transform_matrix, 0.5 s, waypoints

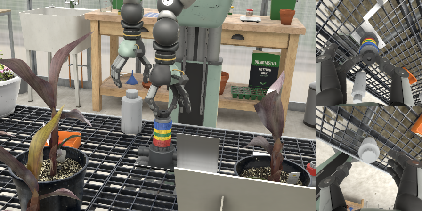R 353 -165 944, -1 0 -100, 59 -81 -1, 86, tips 0 -52 145, 23 51 147, 0 51 147, -23 51 147. L 552 -6 921, 0 0 -100, 72 -69 0, 26, tips 0 22 145, 23 -78 145, 0 -21 146, -23 -84 143. Base. Camera 1621 217 1337, -92 -20 -34, -23 97 4
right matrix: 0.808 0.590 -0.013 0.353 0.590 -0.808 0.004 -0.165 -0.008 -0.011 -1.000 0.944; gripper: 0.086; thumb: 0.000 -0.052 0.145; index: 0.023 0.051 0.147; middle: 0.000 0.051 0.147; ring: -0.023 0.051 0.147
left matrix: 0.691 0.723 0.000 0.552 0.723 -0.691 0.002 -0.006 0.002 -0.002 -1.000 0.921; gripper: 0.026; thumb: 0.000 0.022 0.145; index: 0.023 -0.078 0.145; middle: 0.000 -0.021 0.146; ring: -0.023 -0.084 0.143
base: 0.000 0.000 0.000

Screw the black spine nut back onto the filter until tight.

right matrix: 0.808 0.590 -0.013 0.353 0.590 -0.808 0.004 -0.164 -0.008 -0.011 -1.000 0.944; index: 0.023 0.050 0.147; middle: 0.000 0.052 0.147; ring: -0.023 0.050 0.147
left matrix: 0.950 -0.312 0.004 0.552 -0.312 -0.950 0.002 -0.006 0.003 -0.003 -1.000 0.923; gripper: 0.010; thumb: 0.000 0.007 0.140; middle: 0.000 0.001 0.138; ring: -0.023 -0.082 0.144
